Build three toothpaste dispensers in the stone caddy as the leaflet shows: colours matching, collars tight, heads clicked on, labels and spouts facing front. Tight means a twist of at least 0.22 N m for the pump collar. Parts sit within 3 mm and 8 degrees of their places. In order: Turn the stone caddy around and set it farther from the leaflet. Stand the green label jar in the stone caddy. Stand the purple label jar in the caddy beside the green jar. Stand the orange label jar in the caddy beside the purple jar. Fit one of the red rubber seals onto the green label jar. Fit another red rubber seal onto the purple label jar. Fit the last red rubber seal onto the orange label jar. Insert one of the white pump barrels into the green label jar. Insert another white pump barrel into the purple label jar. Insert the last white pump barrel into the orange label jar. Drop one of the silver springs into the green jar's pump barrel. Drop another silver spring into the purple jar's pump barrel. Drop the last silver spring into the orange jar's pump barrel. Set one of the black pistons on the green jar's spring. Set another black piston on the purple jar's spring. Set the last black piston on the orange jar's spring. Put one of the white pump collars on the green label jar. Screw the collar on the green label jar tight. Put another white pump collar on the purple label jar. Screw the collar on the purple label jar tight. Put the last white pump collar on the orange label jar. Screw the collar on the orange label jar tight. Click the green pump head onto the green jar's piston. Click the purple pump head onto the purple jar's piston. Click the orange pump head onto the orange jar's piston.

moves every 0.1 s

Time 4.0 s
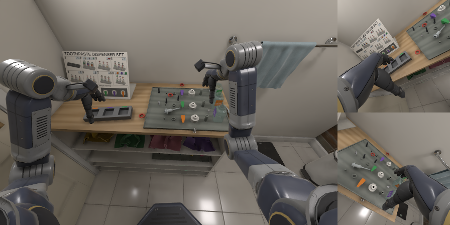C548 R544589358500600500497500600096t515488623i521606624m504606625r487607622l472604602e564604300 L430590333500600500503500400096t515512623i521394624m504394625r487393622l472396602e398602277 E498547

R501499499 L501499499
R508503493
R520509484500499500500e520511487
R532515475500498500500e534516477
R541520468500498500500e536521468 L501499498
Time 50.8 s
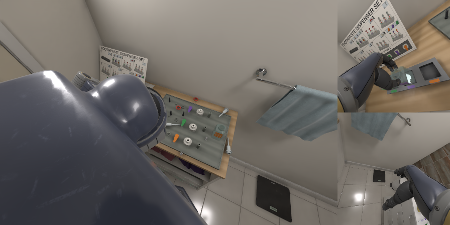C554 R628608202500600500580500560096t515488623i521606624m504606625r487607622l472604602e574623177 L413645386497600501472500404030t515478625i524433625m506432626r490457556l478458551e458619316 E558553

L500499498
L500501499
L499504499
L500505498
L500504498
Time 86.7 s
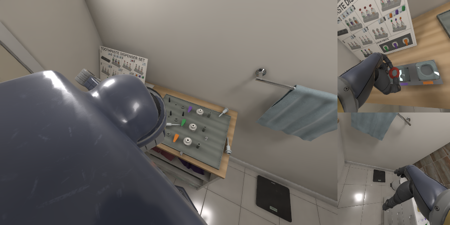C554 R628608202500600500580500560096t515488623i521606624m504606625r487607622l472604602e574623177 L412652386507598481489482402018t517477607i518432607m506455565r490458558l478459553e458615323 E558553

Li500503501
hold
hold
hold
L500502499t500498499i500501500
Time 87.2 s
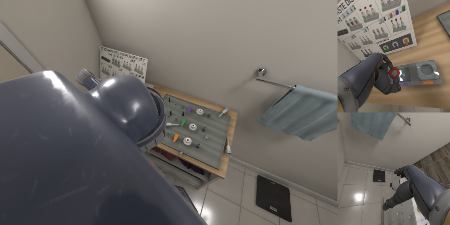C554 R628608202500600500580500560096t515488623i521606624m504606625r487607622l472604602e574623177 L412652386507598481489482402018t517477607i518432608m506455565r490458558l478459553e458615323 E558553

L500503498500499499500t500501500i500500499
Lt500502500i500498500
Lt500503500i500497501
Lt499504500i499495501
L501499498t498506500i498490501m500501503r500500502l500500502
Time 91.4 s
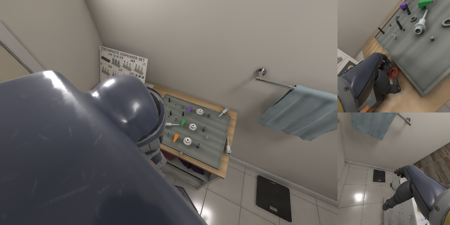C554 R628608202500600500580500560096t515488623i521606624m504606625r487607622l472604602e574623177 L457681363500600500434500425019t516478606i517431607m506456571r490460563l479461557e483634285 E558553

L500497499i501504499m500500497r500500497l501499498
L499485500m500500497r500500497l500500498
L498470501499497500500t500498499m500500497r500499498l500500498
L493457503498489501500m500500497r500499498l500499498
L488449506497481502500
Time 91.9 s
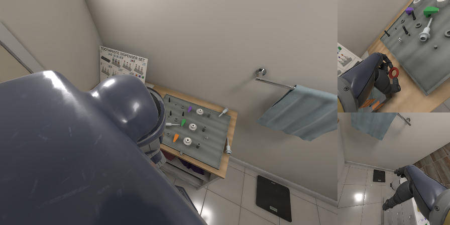C554 R628608202500600500580500560096t515488623i521606624m504606625r487607622l472604602e574623177 L456669363499600499440498420018t517477606i517431607m506456567r490459560l479460554e482633286 E558553

L480449511497476502500
L472454515496474502500r500499499
L464464519496475501500
L459476522496477500500
L464491519497484500500
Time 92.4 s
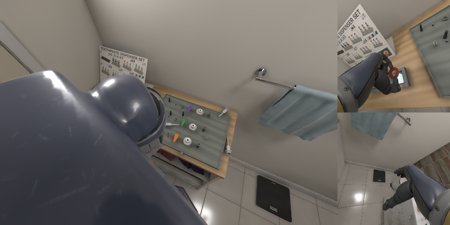C554 R628608202500600500580500560096t515488623i521606624m504606625r487607622l472604602e574623177 L440647372499600491482491402018t517477606i517431607m506456566r490459558l479459553e477630302 E558553

L473501514499492501500
L485503506
hold
L500500499500500500500
hold
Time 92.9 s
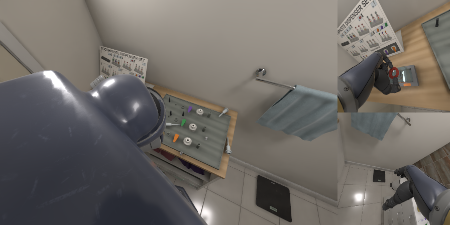C554 R628608202500600500580500560096t515488623i521606624m504606625r487607622l472604602e574623177 L433648376499599489490489401018t517477606i517431607m506456566r490458558l479459553e475628308 E558553

hold
L499505500500500499500
L498510499499500498500
L499509499499500498500
L499506500
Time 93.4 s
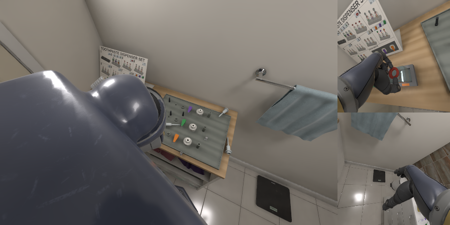C554 R628608202500600500580500560096t515488623i521606624m504606625r487607622l472604602e574623177 L433651376501599488489488401018t517477606i517431607m506456566r490458558l479459553e475628307 E558553

L499504499
L499502499
L500501499
hold
hold
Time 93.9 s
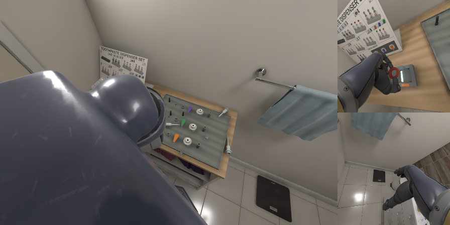C554 R628608202500600500580500560096t515488623i521606624m504606625r487607622l472604602e574623177 L433652376501599488489489401018t517477606i518431607m506456566r490458558l479459553e475628307 E558553

Lt500499500i500503500
L499500499500499500500i500501500
Lt500501500i500499500
L499500499500501500500t500502500i500498500
L499500499500501500500t500504500i500497500
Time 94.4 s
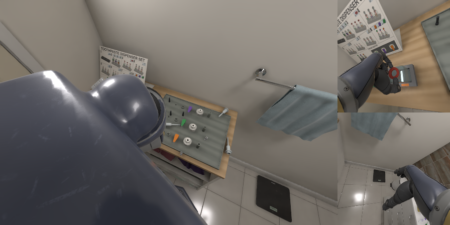C554 R628608202500600500580500560096t515488623i521606624m504606625r487607622l472604602e574623177 L433652376501599488489489401020t517478607i517430607m506456566r490458558l479459553e475628307 E558553

L500498500500499500500t499505500i500496500
L501488500t499505500i499493500m500500504r500501503l500501502
L502478499501501500500m500500506r500501504l501502503
L506476497m500500506r500500504l501502503
L510480496500500500500m500500504r499500503l500501503
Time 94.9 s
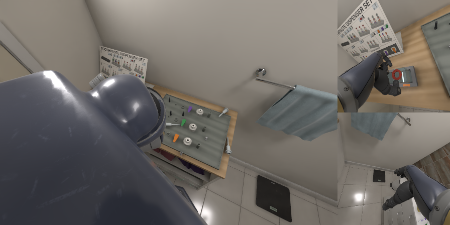C554 R628608202500600500580500560096t515488623i521606624m504606625r487607622l472604602e574623177 L434645375501599489489489401030t516484607i516422607m506456571r490459562l479461556e475627309 E558553

L507489497m500500503r500500502
L502496498r500500502
Lr500500502l500500501
Ll500500501
hold
Lt501502504i499497506r500500501
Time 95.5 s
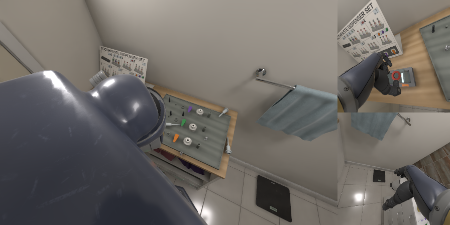C554 R628608202500600500580500560096t515488623i521606624m504606625r487607622l472604602e574623177 L436642375501599489490489401030t516484607i516422608m506456574r490460565l478462559e475627309 E558553

Lt503509512i498489514
Lt500518516i499479515
Lt497523511i500478508l501499501
Lt499517504i501487502
Lt499509500i501495500
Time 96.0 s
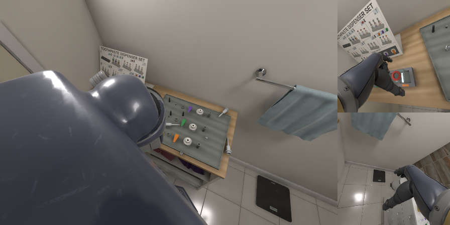C554 R628608202500600500580500560096t515488623i521606624m504606625r487607622l472604602e574623177 L436642375501599489490489401070t516510624i515394624m506456574r490460566l479461560e475627309 E558553

Lt499503499
hold
L502499499t500495501i500504501
L511495494500499499500t500486501i499511501
L523492489501498498500t500486501i499512500
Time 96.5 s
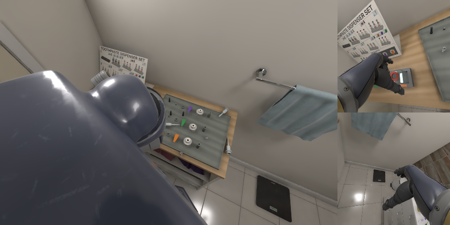C554 R628608202500600500580500560096t515488623i521606624m504606625r487607622l472604602e574623177 L440641373502599489491489401056t515502626i515405626m506456574r490460566l479461560e476628308 E558553

L536497483502497497500i500509499
L547505479503497496500t500492499i500510499
L550512477503496495500t500488500i500513500
L550515477503495494500t500487500i500513500
L549518478503495494500t500489500i500512500
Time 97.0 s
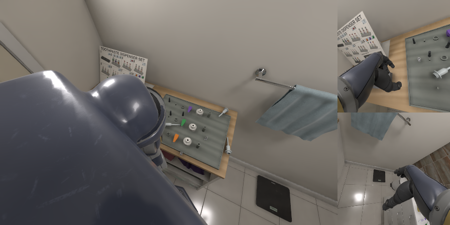C554 R628608202500600500580500560096t515488623i521606624m504606625r487607622l472604602e573623177 L466646362511599495498495400030t515485624i515423625m506456574r490460566l479461560e484634283 E558553

L548520478503495494500t500491500i500505500
L548522479503496494500t500492500i500504500e496491437
L544523480503496495500t500501500e495487446
L534522485502497497500t501497499i501508499m500500498r500500498l500500498
L523520490501499498500t500499500i500501500m500500501r500501500l500501500
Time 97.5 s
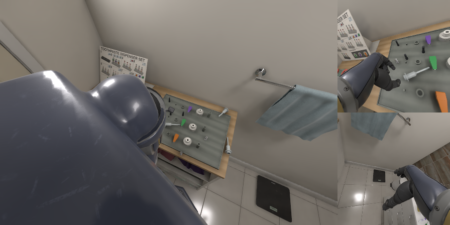C554 R628608202500600500580500560096t515488623i521606624m504606625r487607622l472604602e573623177 L490658353519598500504500400019t515478624i516432625m506457573r490460565l479461559e482629253 E558553

L511512495t500494499i500503499m500500499r500500499l500500499
L502504498t499499501i499499501m500500501r500500501l500500501
Lt500498500i500502500r500499500
Lt500501500i500499500r500500501
L500502500
L508514501t500501500i500499500
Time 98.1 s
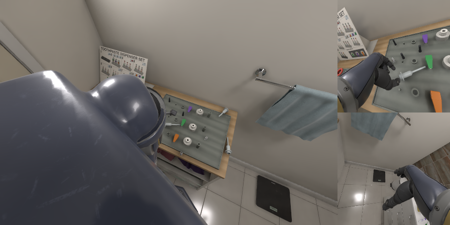C554 R628608202500600500580500560096t515488623i521606624m504606625r487607622l472604602e574623177 L492660352519598501504500400017t515475624i515431625m506457574r490460566l479461560e481628250 E558553

L514526502500500501500
L511526501
L505519500
L502513500
L501509500
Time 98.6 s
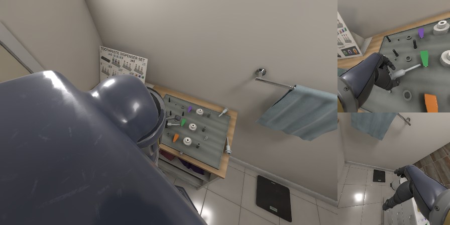C554 R628608202500600500580500560096t515488623i521606624m504606625r487607622l472604602e573623177 L497672352518598501504500400017t515476624i515431625m506457574r490460566l479461560e480627249 E558553

L500505500
hold
hold
Lt500496500i499502500
Li499503500
Lt500496500i500503500
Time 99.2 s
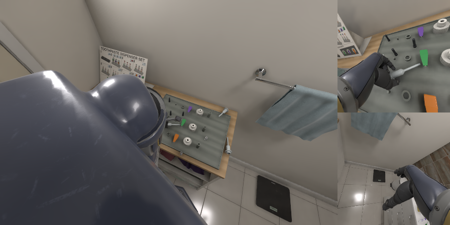C554 R628608202500600500580500560096t515488623i521606624m504606625r487607622l472604602e574623177 L497673352518598501504500400014t515473624i515432625m506457574r490460566l479461560e480627249 E558553

Lt500496500i500504500
Li500504500
Lt500497500i500504500
Lt500497500i501504500
Lt500496500i501504500
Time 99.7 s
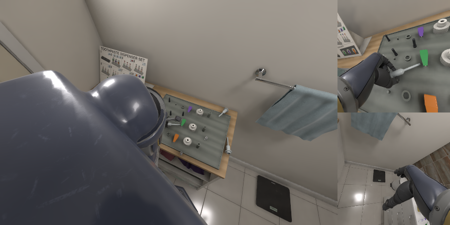C554 R628608202500600500580500560096t515488623i521606624m504606625r487607622l472604602e574623177 L497673352518598501504500400007t515469624i515436625m506457574r490460566l479461560e480627249 E558553

Lt500499500i500502500
Lt500495498i500506498m500500499r500500498l500500499
Lt501491497i501510497m500500497r500500497l501500497
Lr500500497
Lt501490497m500500497r500500497l501499497
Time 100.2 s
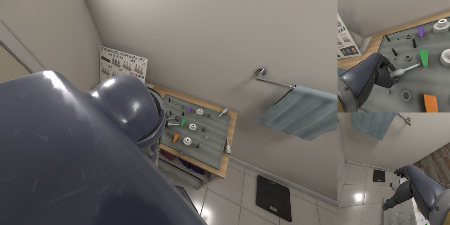C554 R628608202500600500580500560096t515488623i521606624m504606625r487607622l472604602e574623177 L497673352518598501504500400005t515468624i515438625m506457572r490460564l479461557e480627248 E558553

L499497500m500500497r500500497
L498484500m500500497r500500497l500500498
L496468501m500500497r500500497l500500498
L488456505500500503500
L478450509500499506500t500491498m500500497r500499497l500499498
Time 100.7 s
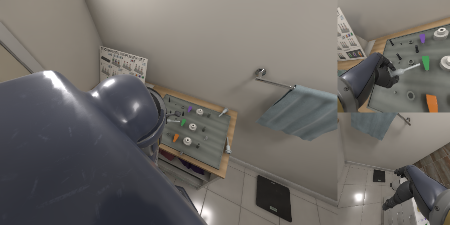C554 R628608202500600500580500560096t515488623i521606624m504606625r487607622l472604602e573623177 L495661353516599501505500400005t515467624i515438625m507456567r490460559l479460554e480628251 E558553

L468453514499497511500
L461459518498495516500m500500497l500499498
L456464520498495519500r499499499
L453469521497494522500
L452472522496494523500t501491497m500499499r499499499l500499499
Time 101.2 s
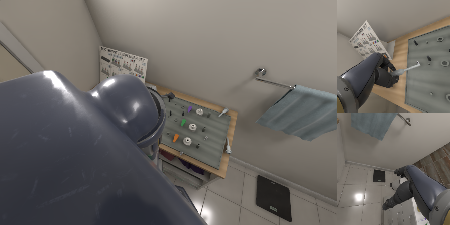C554 R628608202500600500580500560096t515488623i521606624m504606625r487607622l472604602e574623177 L472639363486599499513500401005t515467624i515438625m507456564r490459557l478459552e483634276 E558553

L451475523496493524500
L450478523495493525500
L449481523494493526500
L448483524494493526500e494493531
L448486525494494525500
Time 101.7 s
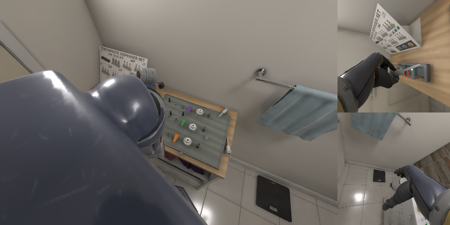C554 R628608202500600500580500560096t515488623i521606624m504606625r487607622l472604602e573623177 L444626375444582484526499404006t515467624i515438625m507455563r490458556l478458551e483631299 E558553

L446488525493494525500
L446490525493494524500
L446493525493495522500
L445497525493496520500
L445501525494496518500
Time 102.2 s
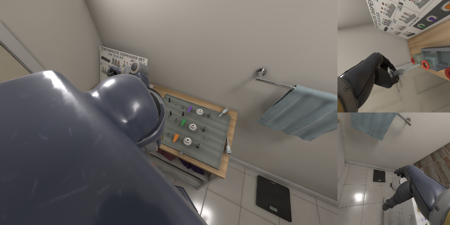C554 R628608202500600500580500560096t515488623i521606624m504606625r487607622l472604602e573623177 L413620388419549467538499407006t515467624i515438625m507455563r490458556l478458551e477626313 E558553

L448506523495497515500
L460514517497499509500
L474519511
L487513505500501501500
hold
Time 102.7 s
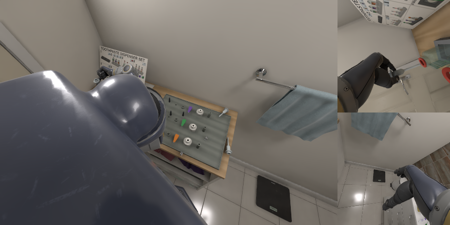C554 R628608202500600500580500560096t515488623i521606624m504606625r487607622l472604602e574623177 L394626396415535461542500409006t515467624i515438625m507455563r490458556l478458551e471620320 E558553

hold
hold
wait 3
L500500499
hold
hold
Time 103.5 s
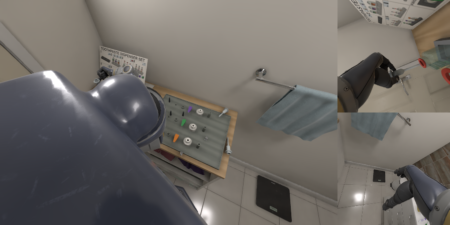C554 R628608202500600500580500560096t515488623i521606624m504606625r487607622l472604602e574623177 L394626397414535462541500409006t515467624i515438625m507455563r490458556l478458551e471621320 E558553

L500503497502500502500
L500507495503500504500
L499517496
L499526498501500501500t502492498i502510497r500499499
L499529499
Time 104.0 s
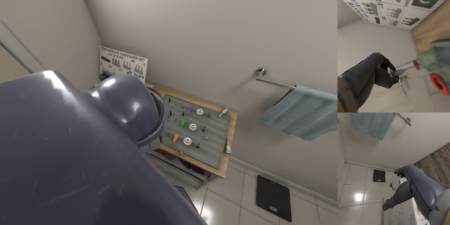C554 R628608202500600500580500560096t515488623i521606624m504606625r487607622l472604602e574623177 L394633396413532463541504409006t515467624i515438625m507455563r490458556l478458551e471623317 E558553

L499527499
L500521499
L500515499
L499512499
L499510499
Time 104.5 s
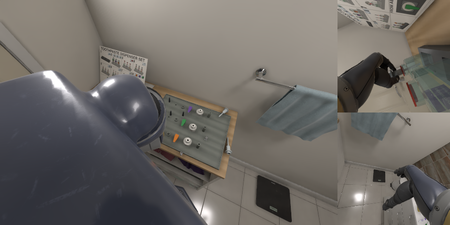C554 R628608202500600500580500560096t515488623i521606624m504606625r487607622l472604602e574623177 L394645396413532463541504409006t516468624i516438625m507455563r490457555l478458551e471623316 E558553

L500508499
L500506499
L499504499
hold
hold
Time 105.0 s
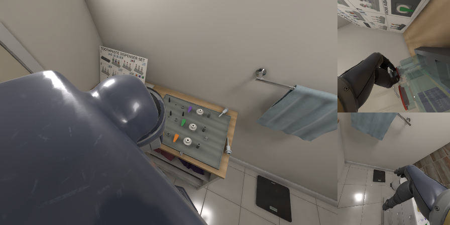C554 R628608202500600500580500560096t515488623i521606624m504606625r487607622l472604602e574623177 L394648396413532463541504409006t516468624i516438625m507455563r490457555l478458551e470623316 E558553

L500499499t500493498i500507498
L500499499500499500500t500498499i500502499
L500500499500500500500t500501500i500499500
L499499499t500502500i500498500
Lt500503500i500497500
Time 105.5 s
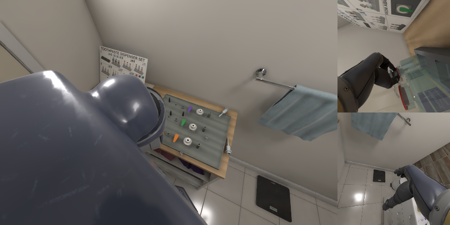C554 R628608202500600500580500560096t515488623i521606624m504606625r487607622l472604602e574623177 L394648396413532463541504409008t516469624i515436625m507455563r490457555l478458551e470623316 E558553

L501497498t500505500i500496500
L510489497500503499500t500511500i500490500m500500502r500501504l500502503
L523482495500507499500m500502507l501503505
L541485492501513497500m500501509r500502506l500501503
L557492490501518496500r500501503l501501505
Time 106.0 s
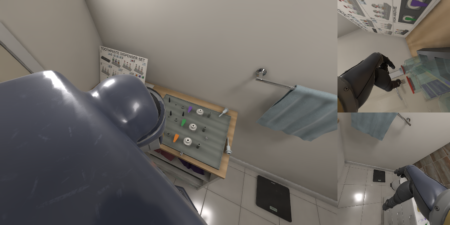C554 R628608202500600500580500560096t515488623i521606624m504606625r487607622l472604602e574623177 L405643395410535473530504405023t515480624i515426625m507457570r490459560l478460555e475628307 E558553

L564497488500521495500m500499504r500500502
L565500488499523495500r500500502l501501504
L564502488498525495500r500500502
L564503488498527494500r500500502
L564503488497528493500r500500502
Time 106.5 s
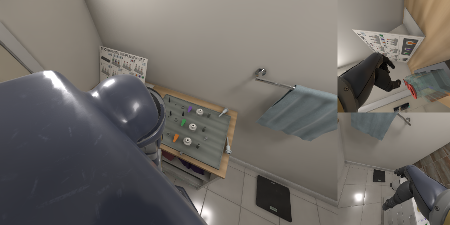C554 R628608202500600500580500560096t515488623i521606624m504606625r487607622l472604602e573623177 L441643390411544514485501401025t515481624i515425625m507456574r490459564l479461559e482634281 E558553

L563503488496529493500
L563504489496531494500
L562505490495531495500m500500501r500500501
L561505490494531495500
L561505490493532495500
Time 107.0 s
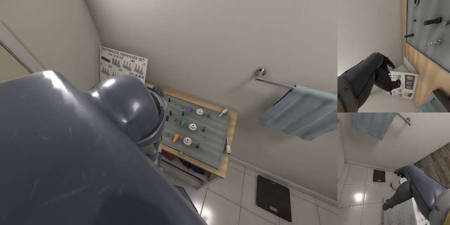C554 R628608202500600500580500560096t515488623i521606624m504606625r487607622l472604602e573623177 L477645385437555555433498426025t515481624i515425625m507456574r490460566l479461560e482632265 E558553

L561506491493533496500
L561507492492533497500
L561506493492533498500
L561506493492533498500
L561507493492532499500
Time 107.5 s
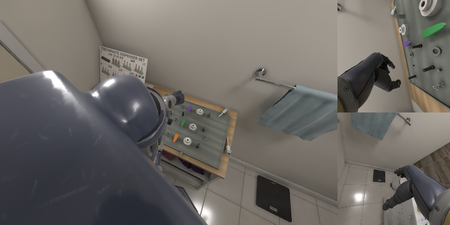C554 R628608202500600500580500560096t515488623i521606624m504606625r487607622l472604602e573623177 L513648381481566572402494479025t515481624i515425625m507456574r490460566l479461560e481633270 E558553

L562507493492531501500
L562507493492530502500
L561507494493529502500e504498546
L562508494493528502500
L560508494494526503500
